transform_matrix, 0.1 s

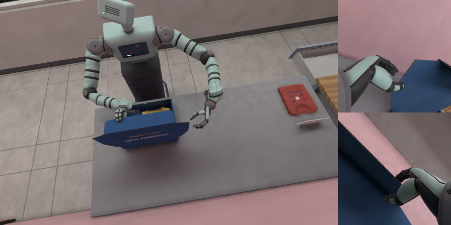R 647 -91 1129, 98 1 17, -17 0 98, 44, tips 13 15 105, 17 72 101, 4 72 104. L 692 278 1071, 18 -95 -26, -98 -18 0, 30, tips 12 -18 104, 18 -60 105, 4 -61 106. Base. Camera 970 146 1889, -40 1 -92, 16 98 -6
right matrix: -0.010 -0.174 0.985 0.647 1.000 -0.002 0.010 -0.091 0.000 0.985 0.174 1.129; gripper: 0.044; thumb: 0.013 0.015 0.105; index: 0.017 0.072 0.101; middle: 0.004 0.072 0.104
left matrix: 0.049 -0.983 0.178 0.692 -0.255 -0.185 -0.949 0.278 0.966 0.001 -0.260 1.071; gripper: 0.030; thumb: 0.012 -0.018 0.104; index: 0.018 -0.060 0.105; middle: 0.004 -0.061 0.106
base: 0.000 0.000 0.000

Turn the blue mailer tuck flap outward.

right matrix: -0.010 -0.116 0.993 0.645 1.000 0.002 0.010 -0.092 -0.003 0.993 0.116 1.133; gripper: 0.049; thumb: 0.013 0.014 0.105; index: 0.019 0.075 0.101; middle: 0.004 0.074 0.103
left matrix: 0.050 -0.983 0.178 0.692 -0.255 -0.185 -0.949 0.279 0.966 0.001 -0.260 1.070; index: 0.018 -0.060 0.106
